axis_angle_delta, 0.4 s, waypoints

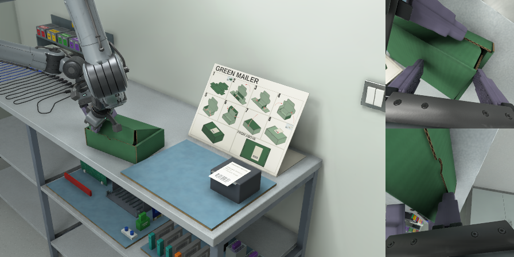R 264 -52 948, 23 54 -81, -96 -2 -29, 0. L 329 -27 961, 17 -39 -90, -17 89 -42, 94. Base. Camera -709 -1158 1701, 73 51 -47, 57 -82 1

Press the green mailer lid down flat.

right position: -0.5 -0.5 0.3; rotation: -0.43 -0.69 0.58 0.5; gripper: 0.0
left position: -0.2 -0.2 -0.6; rotation: 0.92 0.18 -0.35 2.9; gripper: 9.4
base: 0.0 0.0 0.0
